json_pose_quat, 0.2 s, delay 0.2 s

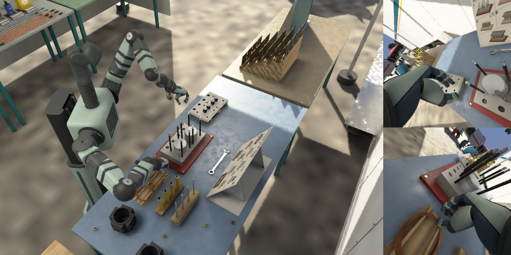R 364 -78 48, -1 -1 -100, 47 88 -1, 17, tips 13 24 104, 20 54 105, 5 55 105, -8 34 56. L 458 219 282, 4 -2 -100, -86 -52 -3, 23, tips 12 -22 104, 20 -57 105, 5 -57 106, -8 -34 55. Base. Camera 619 -1018 1428, -6 67 -74, 100 8 -1
{"right": {"position": [0.364, -0.078, 0.048], "rotation": [0.002, -0.242, -0.970, 0.003], "gripper": 0.017, "thumb": [0.013, 0.024, 0.104], "index": [0.020, 0.054, 0.105], "middle": [0.005, 0.055, 0.105], "ring": [-0.008, 0.034, 0.056]}, "left": {"position": [0.458, 0.219, 0.282], "rotation": [0.001, -0.870, 0.492, -0.025], "gripper": 0.023, "thumb": [0.012, -0.022, 0.104], "index": [0.020, -0.057, 0.105], "middle": [0.005, -0.057, 0.106], "ring": [-0.008, -0.034, 0.055]}, "base": [0.000, 0.000, 0.000]}

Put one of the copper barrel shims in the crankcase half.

{"right": {"position": [0.363, -0.077, 0.020], "rotation": [0.002, -0.239, -0.971, 0.003], "thumb": [0.013, 0.025, 0.104], "index": [0.019, 0.055, 0.105], "middle": [0.005, 0.054, 0.105]}, "left": {"index": [0.020, -0.056, 0.105]}}
